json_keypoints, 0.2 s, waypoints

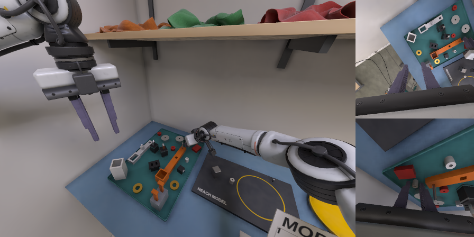R 663 130 27, 44 39 -81, -67 75 -1, 28. L 334 299 324, 0 1 -100, 84 -54 0, 40. Base. Camera 155 28 530, 80 27 -54, 32 -95 0
{"right": {"points": [609.7, 83.0, 124.2, 678.8, 111.8, 27.3, 646.8, 147.5, 27.0]}, "left": {"points": [334.1, 298.6, 444.5, 359.3, 283.1, 324.4, 309.1, 315.3, 324.5]}, "base": [0.0, 0.0, 0.000]}

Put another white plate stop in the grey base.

{"right": {"points": [610.2, 82.6, 121.9, 678.2, 112.0, 24.6, 646.3, 147.7, 24.8]}, "left": {"points": [334.5, 298.5, 443.9, 359.7, 283.0, 323.8, 309.5, 315.2, 323.9]}, "base": [-0.1, 0.0, 0.000]}
